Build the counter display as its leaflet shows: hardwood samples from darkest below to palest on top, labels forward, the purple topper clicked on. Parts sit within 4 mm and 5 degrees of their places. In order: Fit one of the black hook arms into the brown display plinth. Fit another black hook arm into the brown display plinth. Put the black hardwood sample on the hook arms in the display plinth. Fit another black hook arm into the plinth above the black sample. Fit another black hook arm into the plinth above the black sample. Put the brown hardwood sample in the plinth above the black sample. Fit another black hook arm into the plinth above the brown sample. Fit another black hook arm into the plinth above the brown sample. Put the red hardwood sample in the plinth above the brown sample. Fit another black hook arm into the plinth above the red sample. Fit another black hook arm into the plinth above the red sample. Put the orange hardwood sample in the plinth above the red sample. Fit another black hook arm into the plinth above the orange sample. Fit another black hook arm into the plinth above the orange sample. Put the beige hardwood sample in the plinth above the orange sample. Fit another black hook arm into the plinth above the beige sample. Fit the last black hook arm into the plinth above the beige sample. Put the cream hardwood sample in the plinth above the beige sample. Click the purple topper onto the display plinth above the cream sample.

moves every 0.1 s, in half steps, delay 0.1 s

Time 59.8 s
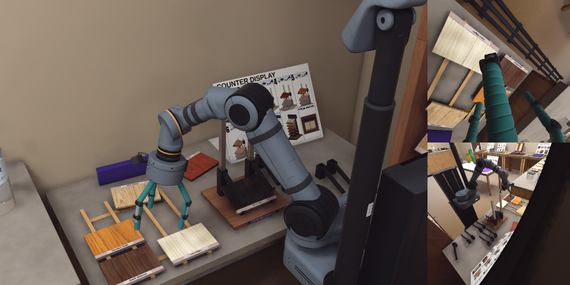C532 R455731510478596481532489406128e517633497

R420522430483528515500
R430518443486526514500
R446512456491520513500
R464508471494514510500
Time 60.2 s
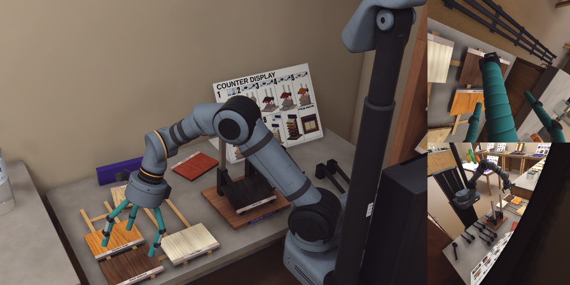C532 R438736494466591476513479403128e510639491

R483504487
R494502500
hold
hold
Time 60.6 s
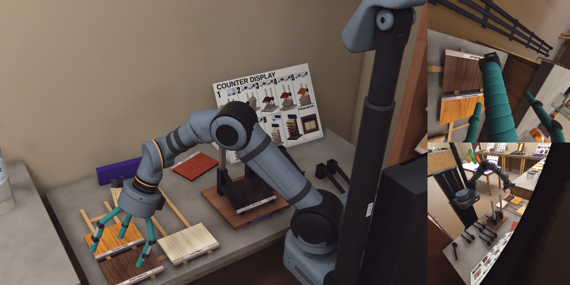C532 R434738489460588475508476403128e509640489

hold
R500500500
R499510502
R498526506500502500500
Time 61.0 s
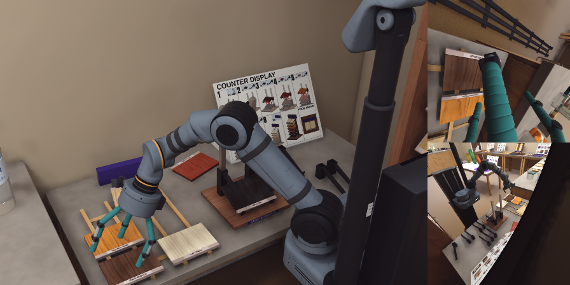C532 R433738490460588475508477403128e509640489

R495540507
R499548504
R499548502
R500542500
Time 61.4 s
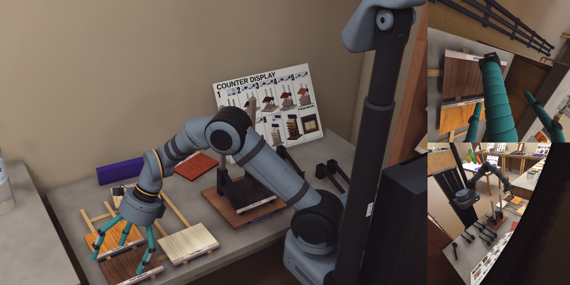C532 R433747491460588476507476403128e506644490

R500532500
R500518500
R500508500
hold
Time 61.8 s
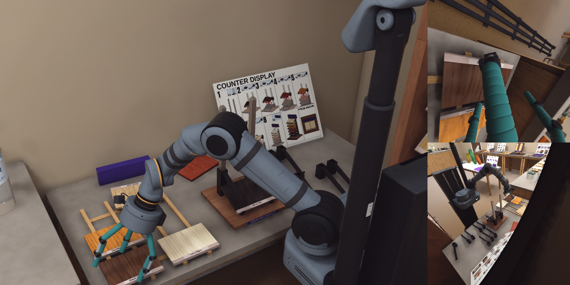C532 R433752491460588476507476403128e504648491

R501504498
hold
R501504498500500500493
R501502498
hold
R501502498500500500504
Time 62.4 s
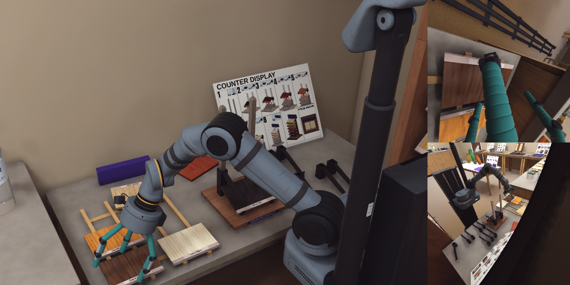C532 R433753491460588476507477403128e504648491

hold
hold
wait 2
R502480501
R507460503e520480493
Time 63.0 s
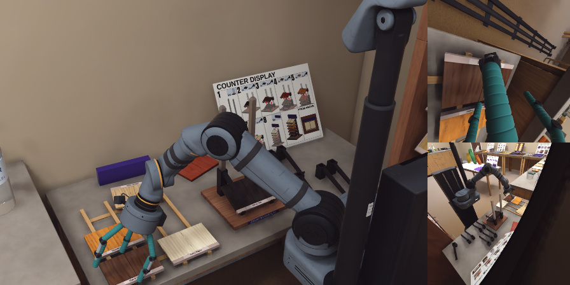C532 R433752491460588476507477403127e504648491

R526454516502500501500
R547460529504500501500
R571468544506500502500
R589470553507500503500
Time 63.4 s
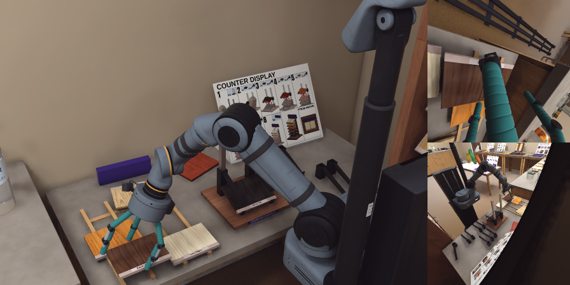C532 R440743495458588478507479402127e511642490

R600470558507500503500
R603472561508500501500
R600472562508500501500
R600472562510500502500
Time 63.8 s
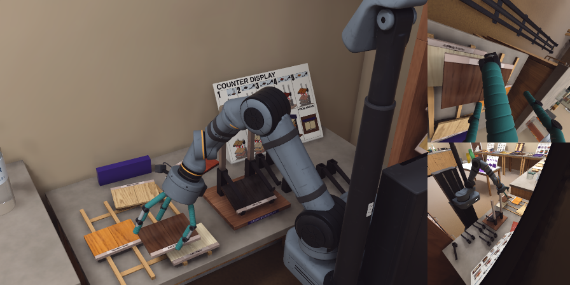C532 R461737508454587483507485401127e526633492

R601472560509498504500
R603472561507498503500
R602472563508500501500
R600474564508500501500
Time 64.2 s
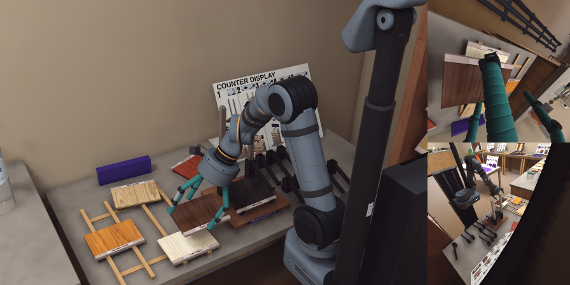C532 R483730522451586489508492401127e541626493

R597476565507500503500
R595480571507500503500
R593488581507500503500
R587494585509500504500
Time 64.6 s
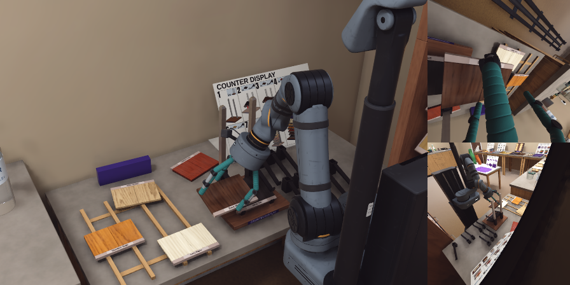C532 R503725537448585495508499400127e550623496

R576500587509500504500
R563506582507500503500
R544510569506500502500
R526508549506502502500
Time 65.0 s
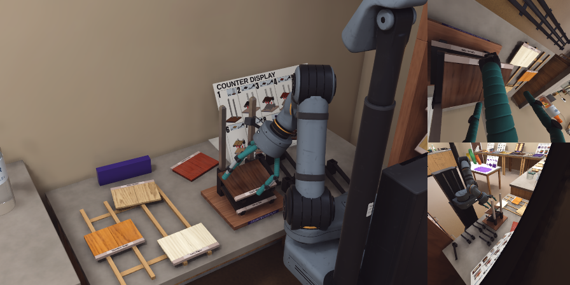C532 R518725555445583499509505401127e555625509

R512504524
hold
hold
hold
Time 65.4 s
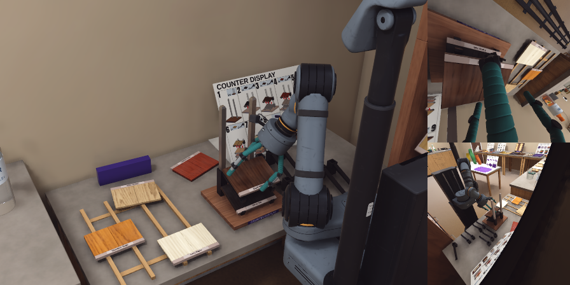C532 R520726560444583501508507401127e557626514

R494506504501498498500
R491512507
R492518510
R495522507e502516511
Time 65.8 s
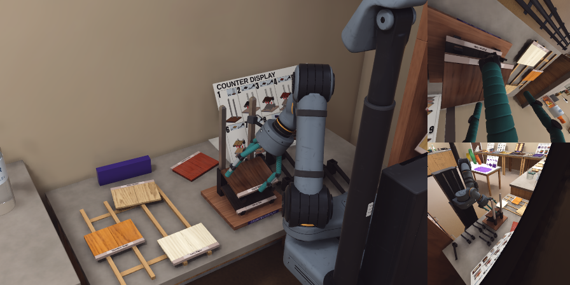C532 R519728561445583501509507401127e556627515

R499520504
R500516500
R500510500
R500506500
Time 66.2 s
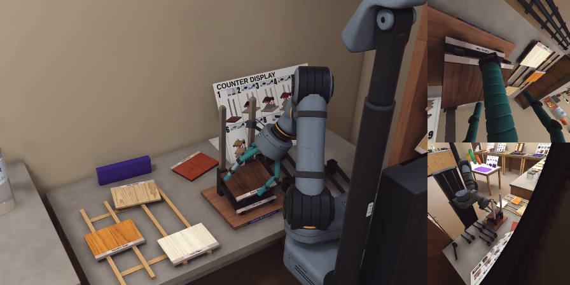C532 R518732561445583501509507401127e556630518

hold
hold
R497506501496500494515
R497510503492502488500
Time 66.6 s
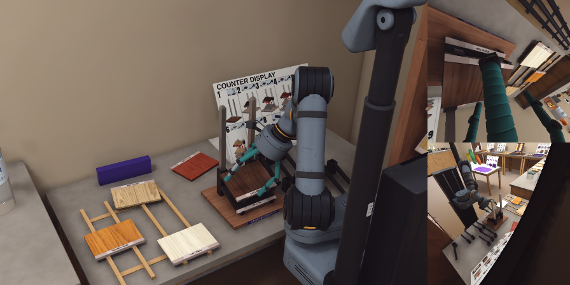C532 R518732561445583502509508401128e556630517

R497512503488502487500
R497516503486502486500
R496518505486502486500
R496520505487502484500
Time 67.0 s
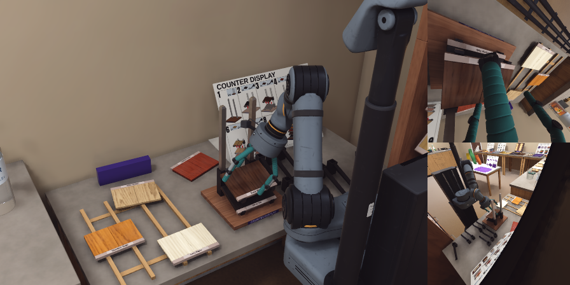C532 R518733562453588498508502400128e553629519

R495520502487500484500
R495522502484500485500
R495524502483500487500
R495520502485500488500
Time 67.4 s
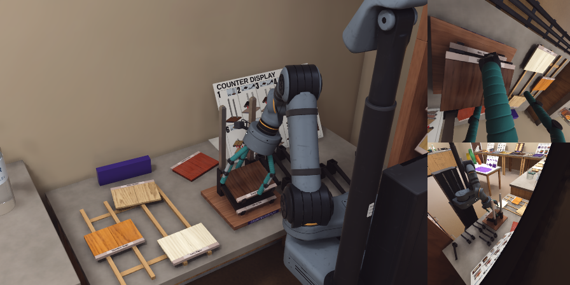C532 R517736563463593492506494400128e549630521

R500508500493500491500
R501504496
R501494496
R501486498
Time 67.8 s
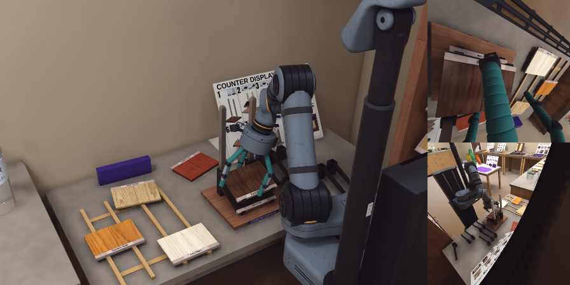C532 R517738562468594488506489401128e547632525

R501484498
R500484500
R499486502
R498488506
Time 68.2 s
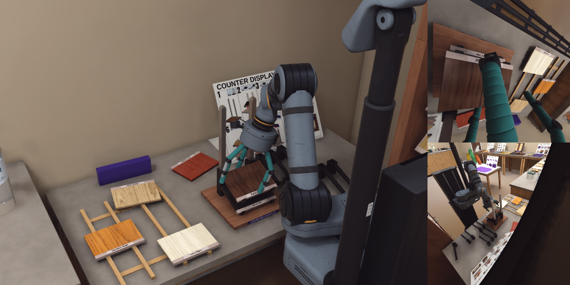C532 R517734562468594488506489401128e547630523

R499482504
R500474500
R501468498
R502468494
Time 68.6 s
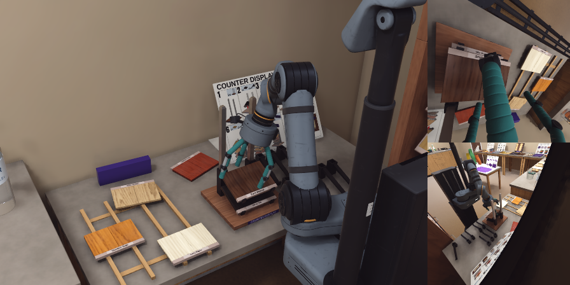C532 R517729562468594488506489401128e547629522

R513472477
R522478459
R517488468
hold
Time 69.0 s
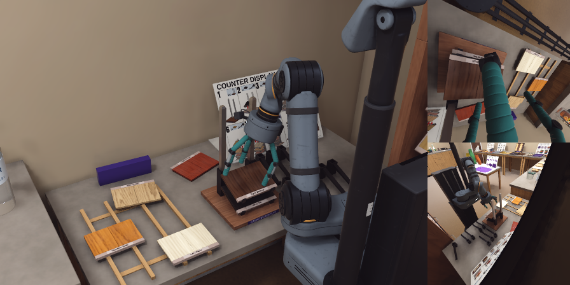C532 R520724557468594488506490401128e549625515

hold
hold
R525500501501492496460
R554504506507484494460
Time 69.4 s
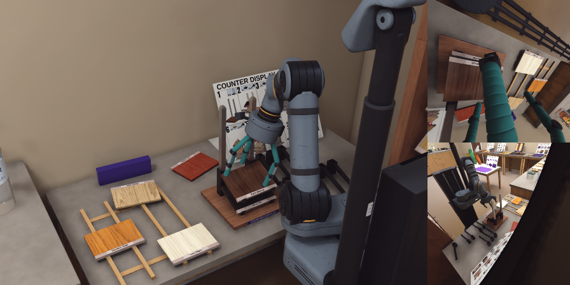C532 R521724557468594488507489401128e549625514

R585508513510476491460
R605510521513468488460
R616512534516462487460
R616516549517460485460
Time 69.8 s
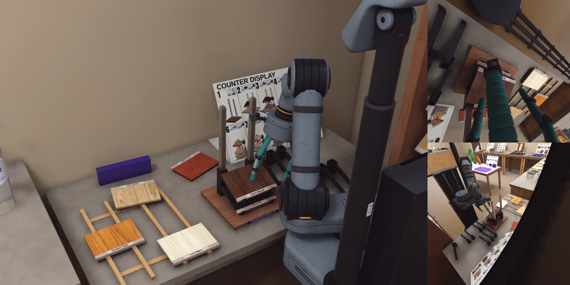C532 R541725561477597491527497404101e553624516

R599520572517462485460e525522546
R577522596520462488462
R555528609521462491500
R539532620523462492500
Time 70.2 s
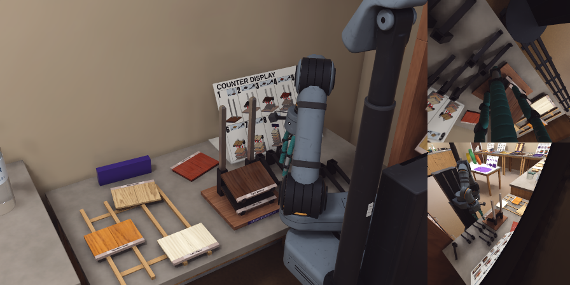C532 R560730578486599499554506416065e559628526

R528534627524462492500
R522534626526462495500
R516534620523464496500
R512530608520468497500
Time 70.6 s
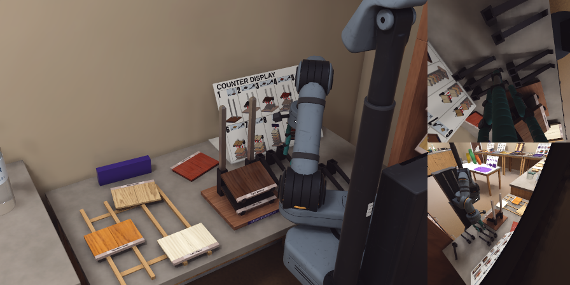C532 R566738605489599511576515437050e563636543

R506522584518476498500
R504514557515484499500
R499508530
R498502512
